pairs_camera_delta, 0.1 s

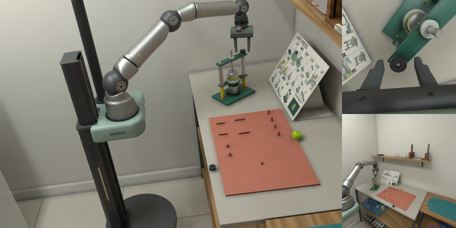R 368 -333 1991, 13 83 54, -97 0 24, 52. Base. Camera 1086, -13 -83 -54

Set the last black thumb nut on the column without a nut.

position x=-6 y=-19 z=-23 rotation rx=-0.2 ry=-1.3 rz=-0.9 | base forward=+0 left=+0 turn_left=+0.0
